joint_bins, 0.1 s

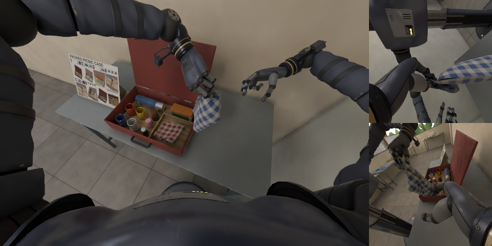R joints 82 64 -88 74 150 -90 -29, 458 -301 371, -68 46 -57, 57 82 -2, 57, tips 15 11 125, 23 83 125, 6 83 125, -10 40 66, -22 39 60. L joints 116 11 -118 83 -1 72 14, 413 -106 437, -7 -76 -64, 99 -14 5, 0, tips 12 -41 124, 24 -46 124, 7 -53 126, -10 -43 56, -22 -42 51. Torso joints 831. Base. Head -3 58. Camera 119 -4 727, 53 -3 -85, -5 -100 0

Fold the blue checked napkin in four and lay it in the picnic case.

127 124 128 129 128 128 130 152 128 128 128 128 128 128 128 128 128 128 128 128 128 128 128 129 126 128 126 125 134 128 0 128 128 128 128 128 128 128 128 128 128 128 128 128 128 128 128 128 128 128 128 128
